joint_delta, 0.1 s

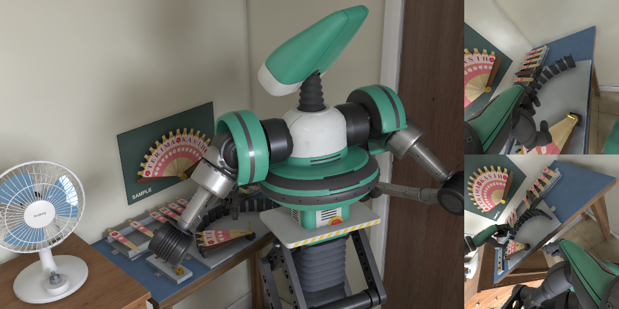R joints -55 24 5 134 80 -49 26, 180 -82 108, -17 96 -23, 85 2 -52, 96, tips 15 -12 123, 21 106 124, 4 106 125, -13 107 122, -28 104 102. L joints -8 44 -31 136 12 -67 29, 321 124 83, 0 2 -100, -92 39 0, 19, tips 17 -24 107, 17 -70 108, 6 -44 74, -10 -40 66, -22 -39 59. Torso joints 336. Base. Camera -1110 624 1015, 86 -30 -42, -36 -93 -6

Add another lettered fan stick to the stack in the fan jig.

R498499500501499501499500i500500500r500500500 L498501501502499500501499t500500500i500501500m500500500r500500499l500500500 B503481449
